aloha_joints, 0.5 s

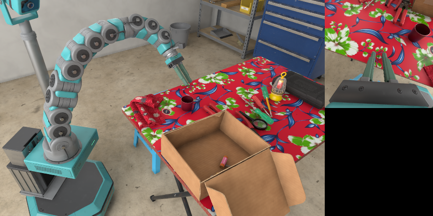R joints -45 9 -1 16 -42 27 -99, 618 286 768, 61 -35 -71, -50 -87 0, 20. Torso joints 204. Camera 701 -690 1372, -16 77 -62, 98 20 0
[-0.789, 0.161, -0.024, 0.275, -0.730, 0.464, -1.732, 0.24, 0.204]

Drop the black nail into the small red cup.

[-0.786, 0.164, -0.029, 0.279, -0.725, 0.463, -1.702, 0.24, 0.204]
